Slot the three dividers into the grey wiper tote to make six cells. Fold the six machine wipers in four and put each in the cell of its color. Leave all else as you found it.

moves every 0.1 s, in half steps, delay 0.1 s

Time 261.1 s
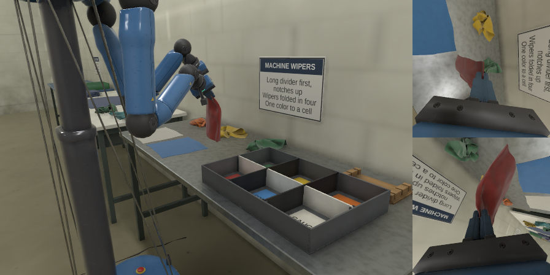C516 R504549587537551577417556502006e446550477 L498544604543583535585450514003e413549579

R513490474479490486500 L498496478489492483500
R513488474480490488500 L499496480487492484500
R513488474480490488500 L499494480487492484500
R511488476480490488500 L499494480489492486500
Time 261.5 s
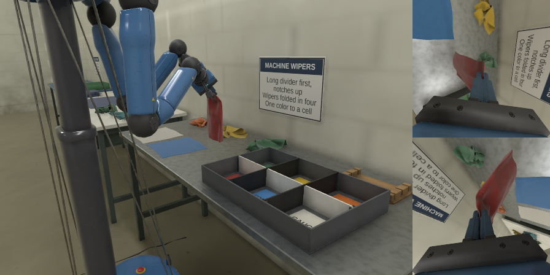C516 R506546582535559573423563486006e448550480 L499543599551580530578442524003e409550579

R511488476480488488500 L499496480489492486500
R514488476479488486500 L500494477487494484500
R514490476480490488500 L498496478487494484500
R511490478483492488500 L499496483489494486500
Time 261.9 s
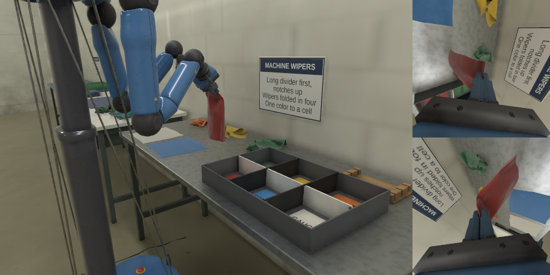C516 R508544577534566567431566470006e450551484 L499543593559577525570436533003e404550578

R509490482487494490500 L499496486491494489500
R509492485489496493500 L498496491494496492500
R508494488492498493500 L498498494496496495500
hold
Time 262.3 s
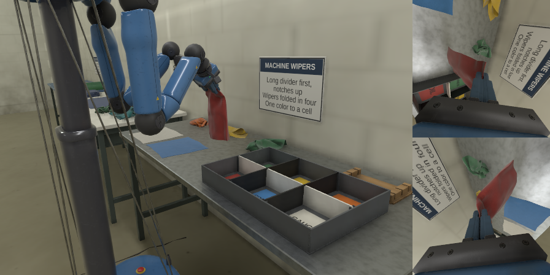C516 R508542574534569564437567461006e451551486 L499542590563574522564434539003e401550578

hold
hold
L498500504
hold
